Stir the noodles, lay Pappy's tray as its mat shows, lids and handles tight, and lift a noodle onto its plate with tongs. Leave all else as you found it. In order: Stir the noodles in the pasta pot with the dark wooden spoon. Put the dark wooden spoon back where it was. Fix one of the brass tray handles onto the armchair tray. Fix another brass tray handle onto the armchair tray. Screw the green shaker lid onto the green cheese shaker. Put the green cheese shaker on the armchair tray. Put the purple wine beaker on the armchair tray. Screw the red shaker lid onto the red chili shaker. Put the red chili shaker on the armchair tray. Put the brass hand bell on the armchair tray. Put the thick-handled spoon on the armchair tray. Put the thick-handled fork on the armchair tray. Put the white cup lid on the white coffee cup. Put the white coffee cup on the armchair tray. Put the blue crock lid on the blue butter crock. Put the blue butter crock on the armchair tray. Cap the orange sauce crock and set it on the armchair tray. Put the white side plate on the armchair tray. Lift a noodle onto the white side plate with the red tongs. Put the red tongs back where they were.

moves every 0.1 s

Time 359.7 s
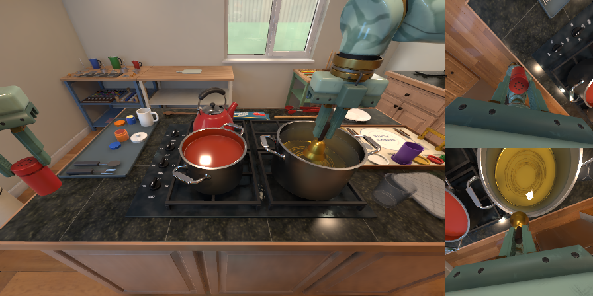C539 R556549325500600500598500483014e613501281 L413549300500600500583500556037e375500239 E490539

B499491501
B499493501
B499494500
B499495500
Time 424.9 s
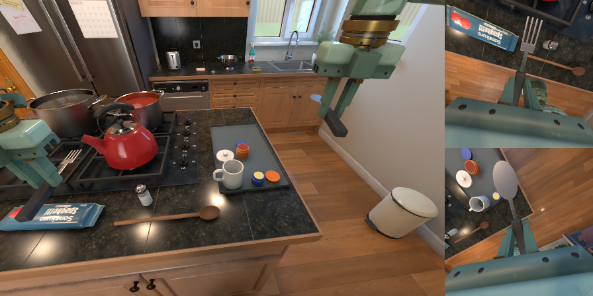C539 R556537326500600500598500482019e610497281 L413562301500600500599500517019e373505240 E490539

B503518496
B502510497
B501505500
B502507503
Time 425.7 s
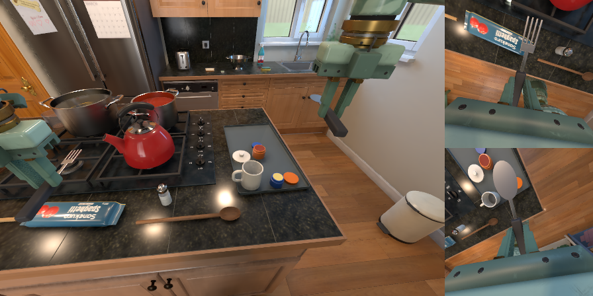C539 R556537326500600500598500482019e612497280 L413561301500600500599500517019e375505241 E490539

B511546523
B512552526
B513558529
B514563531
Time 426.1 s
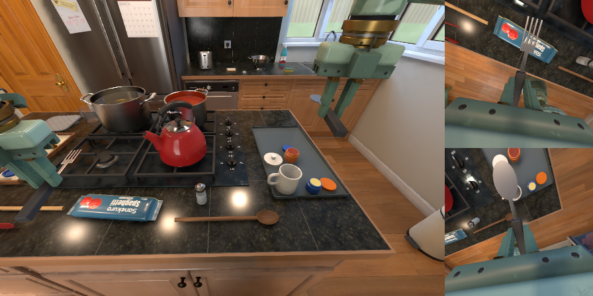C539 R556537326500600500598500482019e614497279 L413561301500600500599500517019e376505241 E490539

B515566533
B516569534
B516569534
B515569534
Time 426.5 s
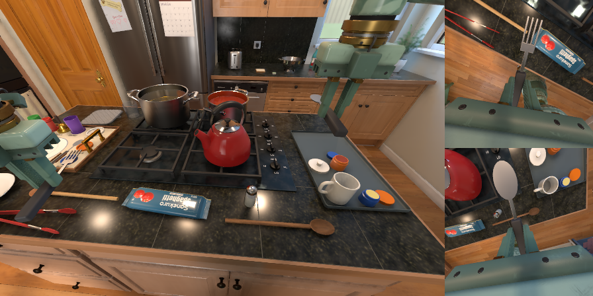C539 R556537326500600500598500482019e615497279 L413562301500600500599500517019e377505241 E490539

B515569534
B515567533
B515564532
B513560530
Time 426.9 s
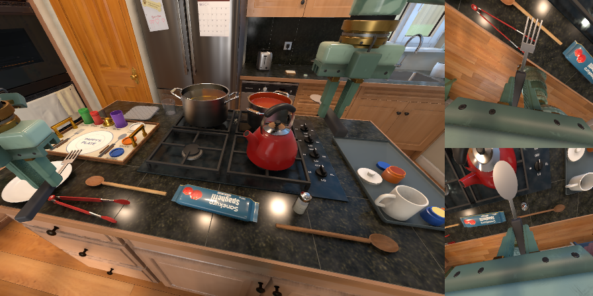C539 R556537326500600500598500482019e614497279 L413562301500600500599500517019e377505241 E490539

B512555527
B511549524
B510541521
B509535518
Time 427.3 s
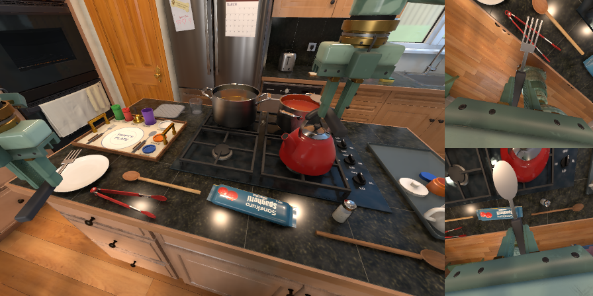C539 R556537326500600500598500482019e613497280 L413562301500600500599500517019e375505241 E490539

B507527514
B505519509
B502510505
B501504502
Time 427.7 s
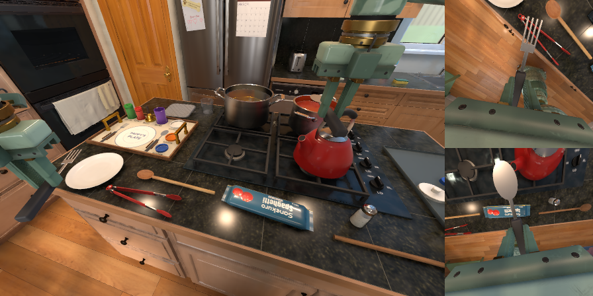C539 R556537326500600500598500482019e611497281 L413562301500600500599500517019e374505240 E490539

B502503502
B506507503
B509512505
B511516506
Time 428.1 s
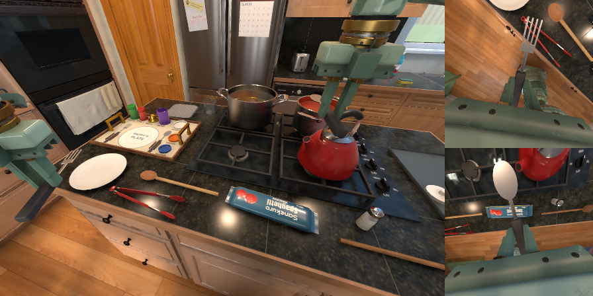C539 R556537326500600500598500482019e611497280 L413561301499600500599500517019e374505240 E490539

B513520508
B516524510
B519527511
B521531512
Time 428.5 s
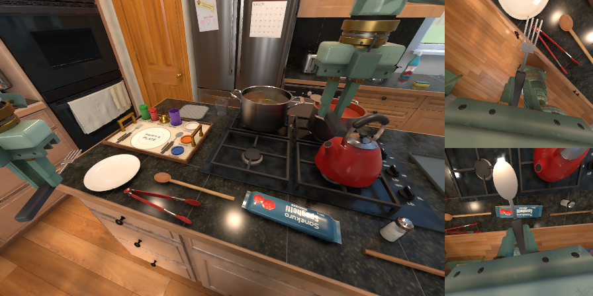C539 R556537326500600500598500482019e612497280 L413561301500600501599500517019e374505240 E490539

B523534514
B525536515
B526538516
B527540516
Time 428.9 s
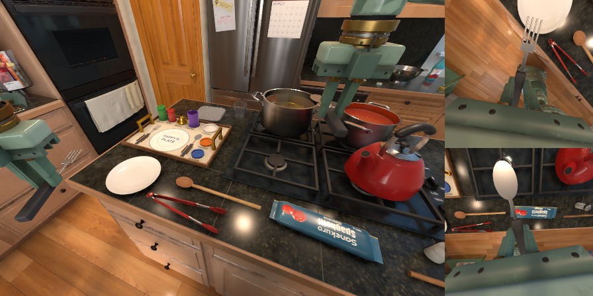C539 R556537326500600500598500482019e610497281 L413561301500600500599500517019e373505240 E490539

B529542517
B530543518
B529544518
B530544518
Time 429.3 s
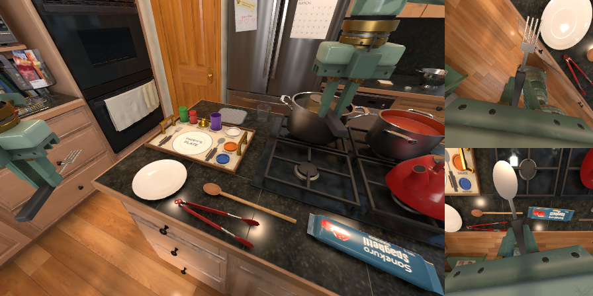C539 R556537326500600500598500482019e610497281 L413562301500600500599500517019e373505240 E490539

B530544518
B530544518
B528543517
B528541517
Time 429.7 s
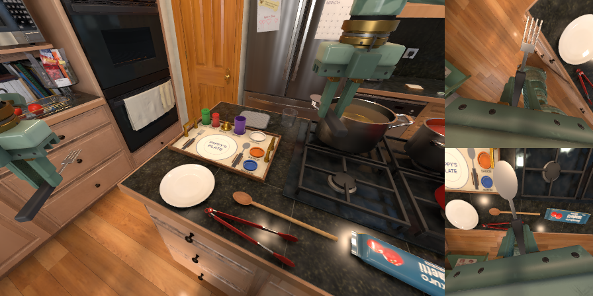C539 R556537326500600500598500482019e613497279 L413562301500600500599500517019e376505239 E490539

B527539516
B525537515
B523534514
B522532513
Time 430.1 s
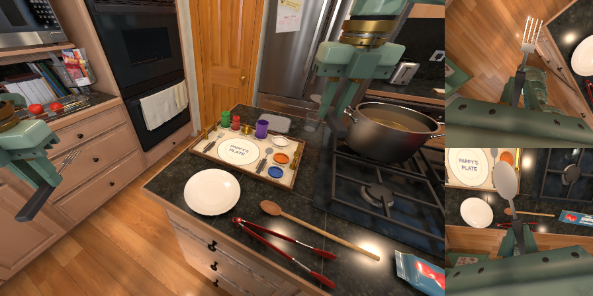C539 R556537326500600500598500482019e612497279 L413562301500600500599500517019e375505240 E490539

B520529512
B518526511
B515521509
B512518507
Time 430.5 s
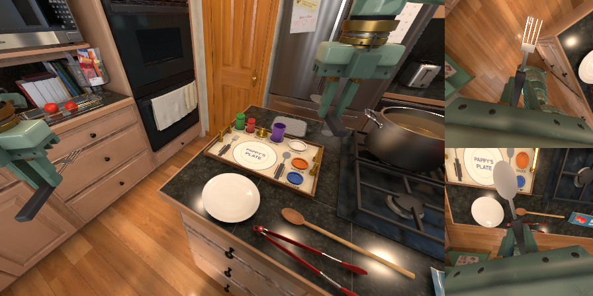C539 R556537326500600500598500482019e611497280 L413562301500600500599500517019e374505240 E490539

B509514506
B507510504
B504506503
hold
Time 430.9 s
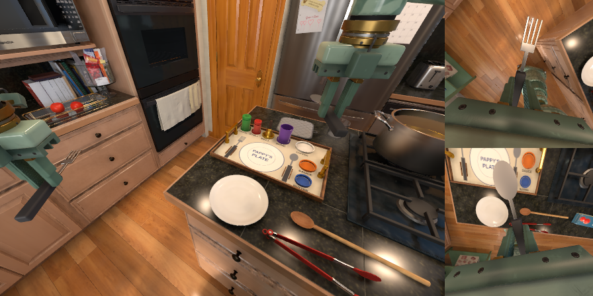C539 R556537326500600500598500482019e610497280 L413562301500600500599500517019e373505240 E490539

hold
hold
hold
hold
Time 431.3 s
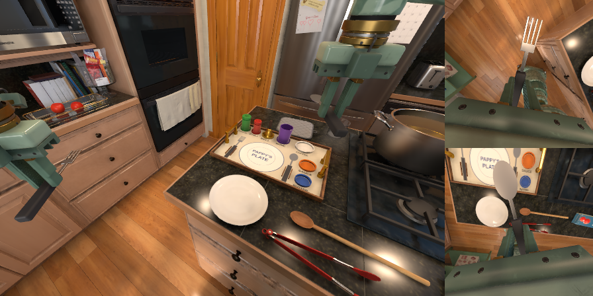C539 R556537326500600500598500482019e610497281 L413561301500600500599500517019e373505240 E490539

hold
hold
R503511505500502500500
R505524513500504500500
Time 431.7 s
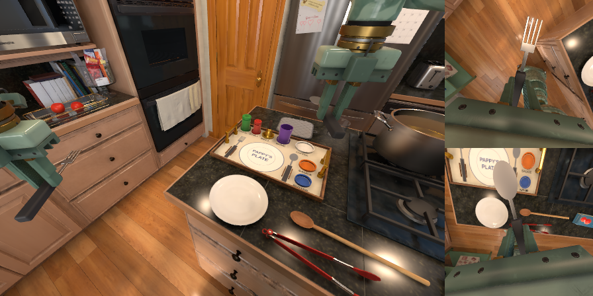C539 R556540328500600500598500480019e610498282 L413561301500600500599500517019e373505240 E490539

R507537520500506500500
R509544525500507500500
R510548526501507500500
R510548526501507500500
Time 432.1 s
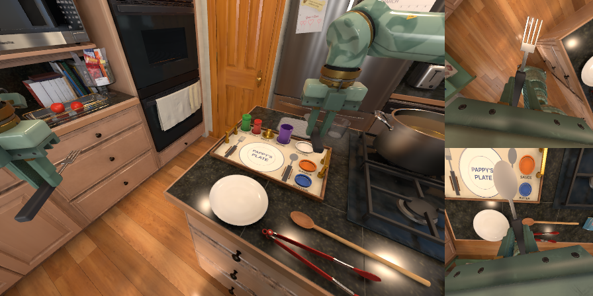C539 R559556337500600499596500472019e611506287 L413561301500600500599500517019e373505240 E490539

R510549526501507500500
R510549527501508500500
R510548527501508500500
R510548527501507500500
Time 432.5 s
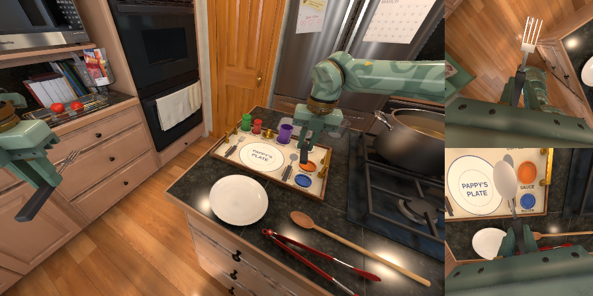C539 R564579350500600499592500460019e609515293 L413561301500600500599500517019e373505240 E490539

R510548527501507500500
R510548526501508500500
R510546525501507500500
R509542523501506500500
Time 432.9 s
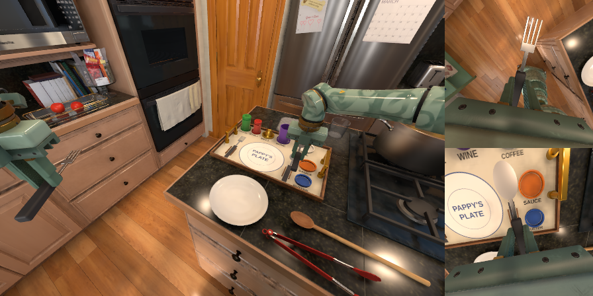C539 R568599360500600499587500451019e604525299 L413561301500600500599500517019e373505240 E490539

R506532518501505500500
R504521512501504500500
R502509506
R501502502
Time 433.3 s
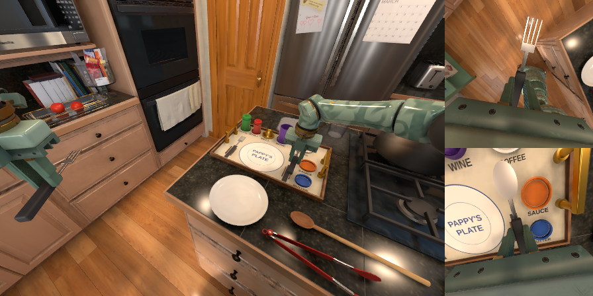C539 R569607365500600500585500447019e600532303 L413561301500600500599500517019e373505240 E490539

hold
hold
R496508501
R493516502
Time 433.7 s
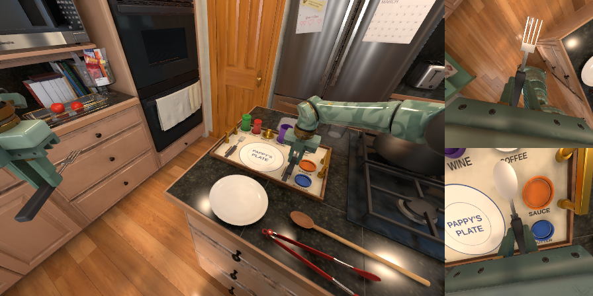C539 R568609366500600500585500447019e600532303 L413561301500600500599500517019e373505240 E490539

R495519502
R498517501
R500514500
R500510499
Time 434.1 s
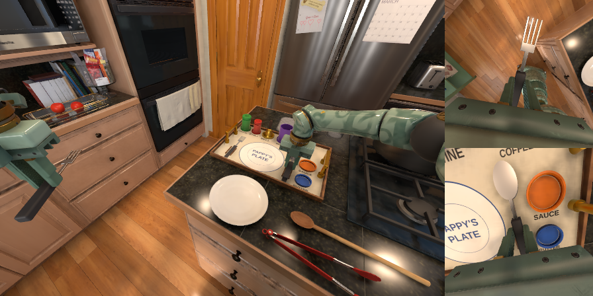C539 R567616366500600500585500447019e597536305 L413561301500600500599500517019e373505240 E490539

R500505499
hold
hold
R500499499500500500510
